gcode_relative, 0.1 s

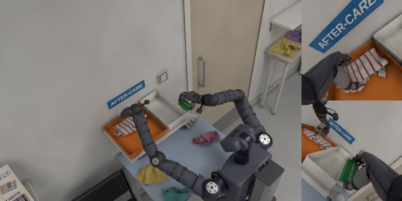R 522 -41 457, 46 10 -88, 87 18 47, 74, tips 15 3 125, 21 91 126, 4 93 126, -12 92 122, -27 89 109. L 722 258 400, 5 0 -100, -100 -1 -5, 71, tips 15 -4 124, 21 -90 125, 4 -90 125, -13 -90 122, -28 -91 108. Base. Camera -385 778 1763, 60 -37 -71, -63 -77 -13

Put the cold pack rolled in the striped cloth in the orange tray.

T1 G91 G1 X0.0 Y0.0 Z0.0 A0.0 B0.0 C0.0 S58.7
T2 G91 G1 X4.5 Y-0.4 Z-0.8 A0.0 B0.2 C0.3 S79.3
T2 M100 (thumb) 0.0 1.4 0.0
T2 M100 (index) 0.0 -1.4 0.0
T2 M100 (middle) 0.0 -1.4 0.0
T2 M100 (ring) 0.0 -1.4 0.0
T2 M100 (little) 0.0 -2.4 -0.6
